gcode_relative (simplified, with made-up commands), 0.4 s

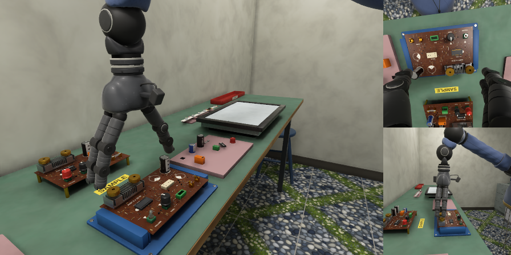R 661 241 104, 1 -1 -100, -3 100 -1, 152, tips 0 -92 177, 15 90 179, -15 91 179. Camera 279 472 311, 65 -69 -31, -73 -69 -1

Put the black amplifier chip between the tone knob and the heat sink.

G91 G1 X3.4 Y-35.5 Z12.0 A2.0 B-10.3 C25.3 S126.6
M100 (thumb) 0.0 14.9 0.9
M100 (index) 0.0 -17.7 -0.5
M100 (middle) 0.0 -16.4 -0.1
